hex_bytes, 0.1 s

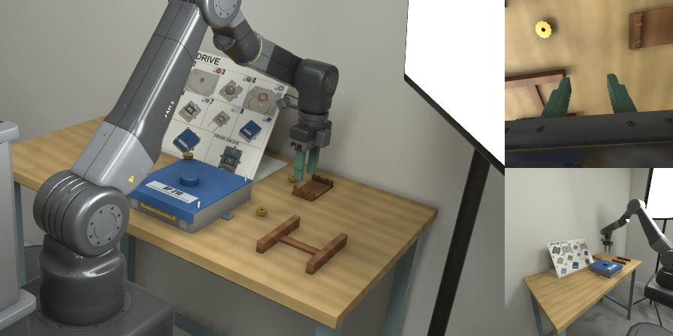R 179 605 1359, 0 100 0, 60 0 80, 46. Base. Camera 716, 4 41 91, 100 -9 0

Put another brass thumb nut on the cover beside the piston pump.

83888182D7F981759F954800800800
